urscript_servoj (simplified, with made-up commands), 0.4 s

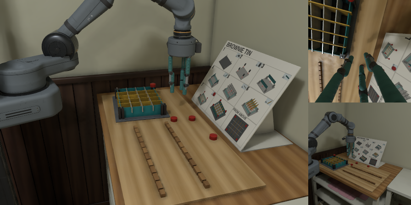R joints -21 48 39 80 -20 72 8, 585 -138 108, -1 0 -100, 83 57 0, 42. Torso joints 727. Base. Camera -9 -873 470, 50 77 -41, 84 -54 0
servoj([-0.3692, 0.8440, 0.6779, 1.3997, -0.3498, 1.2615, 0.1450])
rq_move(172)
set_torso([0.727])
set_base([0.000, 0.000, 0.0000])

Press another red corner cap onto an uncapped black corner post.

servoj([-0.1976, 0.7854, 0.7664, 1.2793, -0.3633, 1.2996, 0.0521])
